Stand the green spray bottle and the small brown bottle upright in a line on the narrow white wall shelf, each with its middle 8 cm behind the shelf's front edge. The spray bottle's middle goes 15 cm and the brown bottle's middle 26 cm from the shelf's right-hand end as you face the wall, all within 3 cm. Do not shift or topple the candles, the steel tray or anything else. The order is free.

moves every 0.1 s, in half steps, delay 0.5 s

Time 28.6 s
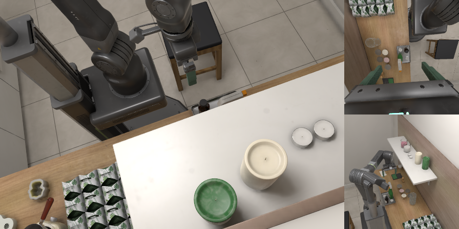C566 R482660351500600500469500595110e403591397

hold
R510506502499500503500
R522518505497500508500
R541534507495500513500
R555544509495500518460
R567554511494502520500
R570560513492502521500
R570564513492500521500
R568566512493500523500
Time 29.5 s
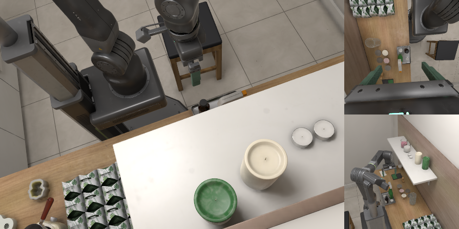C566 R488665352493600497469500595110e409590394

R562570510493500523500
R557576509492500521500
R547582507493502519500
R537586504493502519500
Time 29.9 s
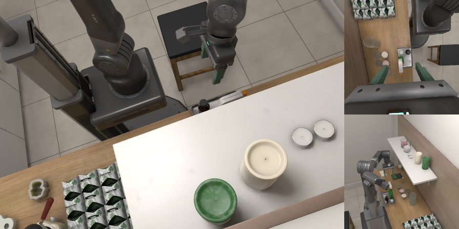C566 R502676354478597493469500595070e433590389

R523586502494500516500
R508580498496500511500
R494564496499500507500
R488546497
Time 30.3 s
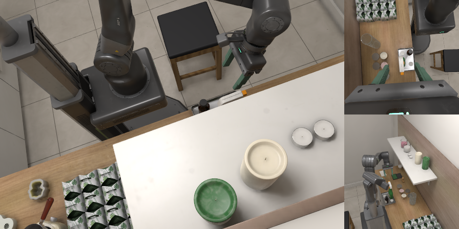C566 R515693356461591488470500595070e459597387

R488528499
hold
hold
hold
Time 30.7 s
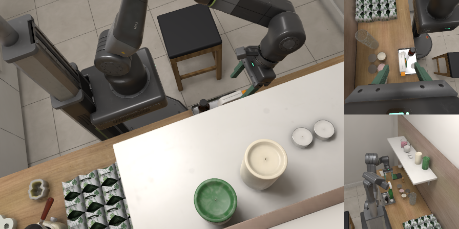C566 R518712356452586485470499595070e475605386

hold
hold
R494498501
hold
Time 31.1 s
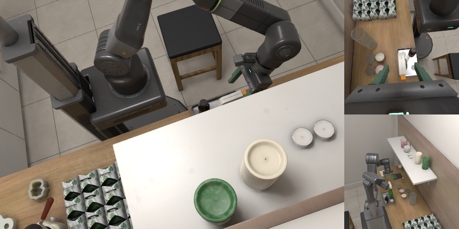C566 R517714355452587485470500595070e476606386

R496496502
hold
R498498501
R496504500
R490518498
R483534497498498501500
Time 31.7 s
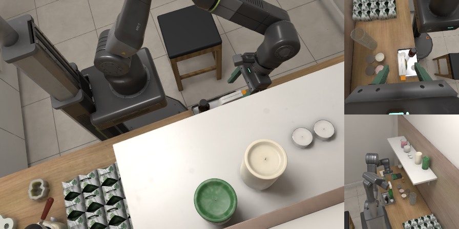C566 R516714355452587486470500595070e476606386

R478542495
R476542496500498500500
R478536495
R480528496500500500490
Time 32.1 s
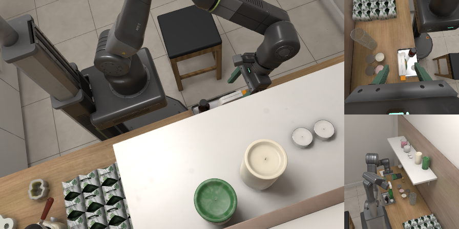C566 R515717355452587485470500595070e476606386

R486518498
R492512497499500498460
R493506499499500498460
R496502500500500500460
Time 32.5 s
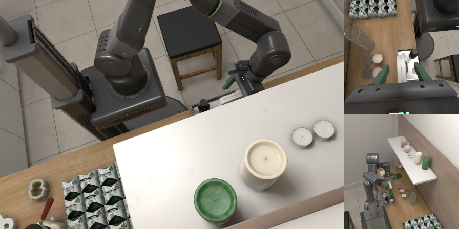C566 R511725354452586485469500595070e479608385

R498498501500500500476
hold
hold
R498498501500500500494
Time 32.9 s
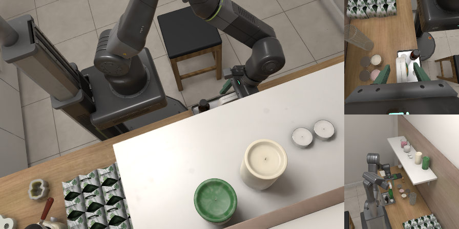C566 R509729353452587484469500595042e480609384

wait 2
R496482502
R496462502
R496440500499496498500
R495420498499492498500
R491402495500486500500
R487394491500480500500
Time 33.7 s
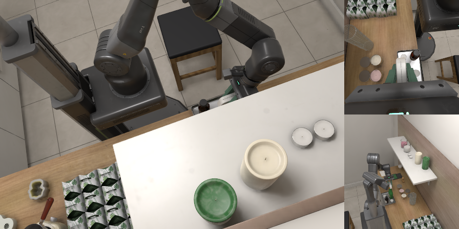C566 R509728353452586485469500595024e480608384

R483390488499476498500
R481388487499472498500
R478388486500470500500
R478390486500470500500
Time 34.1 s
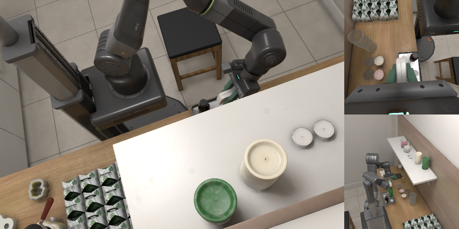C566 R509714353453586482465500594024e469602386

R480390485499468498500
R478390486499468498500
R476390487500468500500
R477390484500466500500
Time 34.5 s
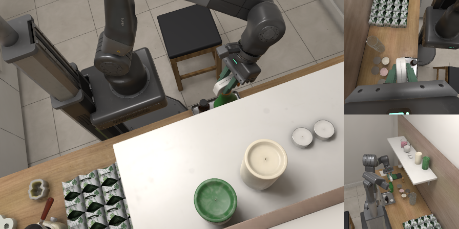C566 R504688349458587473445500584024e451594388

R476392482499464498500
R476392482499464498500
R474392483497464499500
R475394481497464499500
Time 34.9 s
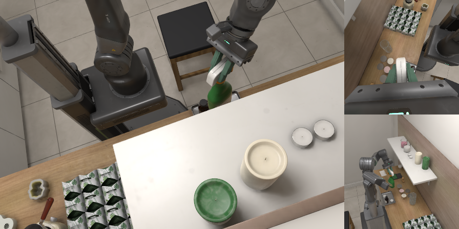C566 R500667347465587465429499570024e434590390

R476394478499464498500
R477392475500464500500
R478394473499464498500
R478396468499466498500
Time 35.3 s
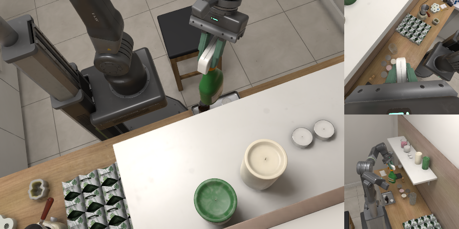C566 R495641342477587456411499545024e419589391

R479398459497466499500
R481404449497466499500
R484414437500468500500
R488426424500470500500
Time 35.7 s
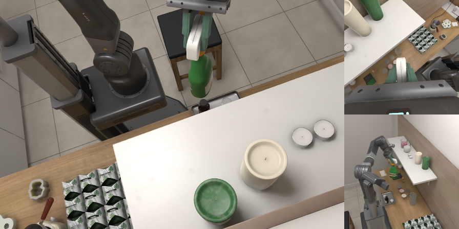C566 R490620337488587452403499522024e411590392

R495446410497474499500
R497462400497478499500
R500480396498482501500
R503496399498486501500
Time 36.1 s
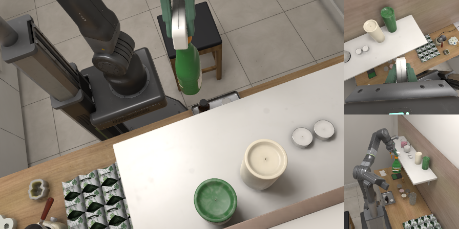C566 R486599327502587451400500497024e413590393

R505504412500488500500
R504506428500490500500
R504506447498494501500
R502504466498496501500
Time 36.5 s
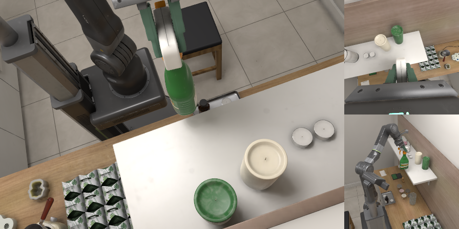C566 R484589307511587452402500478024e426590386

R502502486
R499498498
hold
hold
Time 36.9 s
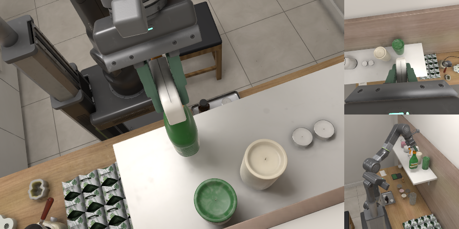C566 R485590287515587453405500470024e434591377

hold
hold
R500498504
hold
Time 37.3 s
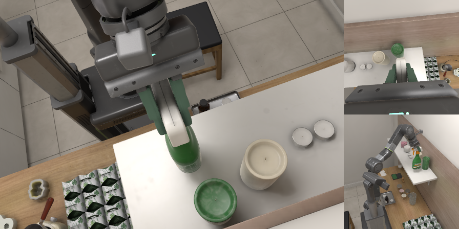C566 R486591284515587452405500469024e435592375

R500496504
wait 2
R500510504
R498522505
R496524506
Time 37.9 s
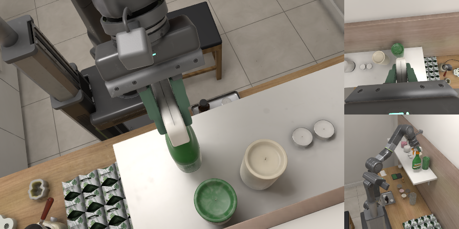C566 R486591284515587452405500469024e435592376

R497522504
R499522503
R499518503
R498514505
R500512504
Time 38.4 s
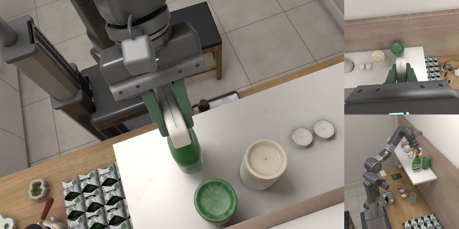C566 R486596284515586452405500469024e432591378

R500508504
R497504504
R497500504
hold
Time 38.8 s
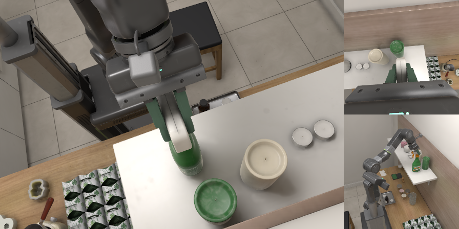C566 R486601284515587452405500469024e430591380

hold
R501504502500500500540
R498504501500500500540
R500504500500500500540
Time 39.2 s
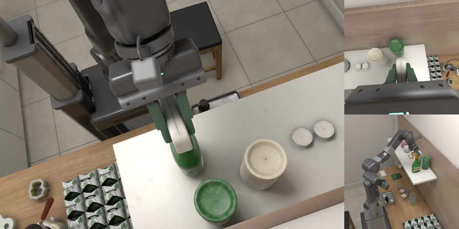C566 R486602284516587452405500469024e429590381

R501504502500500500540
R501504502500500500540
R499498503500500500527
hold
hold
